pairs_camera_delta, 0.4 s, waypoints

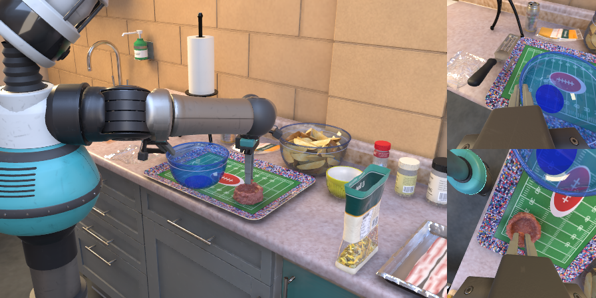R 78 90 1315, 0 93 37, 31 -35 88, 12. L -178 10 1441, 29 40 87, 95 1 -32, 5. Camera 650, 0 -93 -37

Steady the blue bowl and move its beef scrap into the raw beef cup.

R: position x=-3 y=+21 z=+15 rotation rx=+0.0 ry=+0.1 rz=+0.0 grip=-1 | L: position x=+0 y=+0 z=+0 rotation rx=+0.1 ry=-0.2 rz=+0.4 grip=+1
